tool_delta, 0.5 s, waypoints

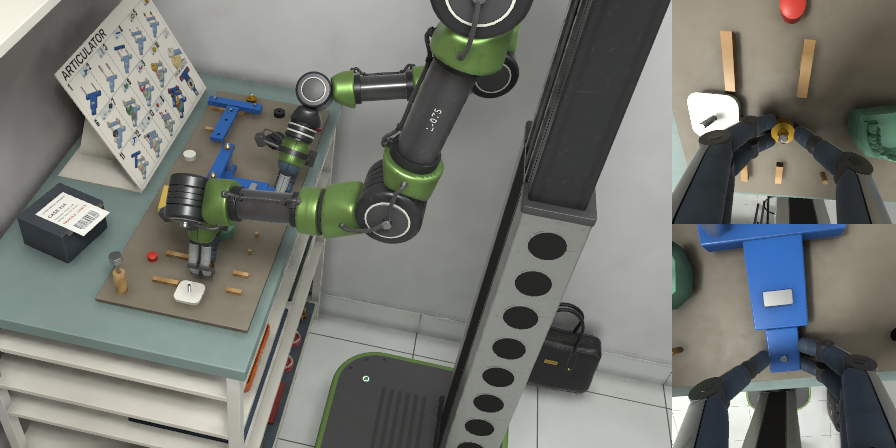R -36 1058 1221, -20 98 4, 20 0 98, 28, tips 0 -22 144, 12 23 146, -12 23 146. L -164 1061 1008, 0 100 0, 20 0 98, 18, tips 0 18 145, 12 -17 146, -12 -16 146. Base. Camera 1947, 5 68 73, 100 -8 0

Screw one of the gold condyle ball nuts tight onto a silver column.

R500500499500500500485t500525489i500481493m500481493 L500500492500500499483t500490497i500509498m500505497
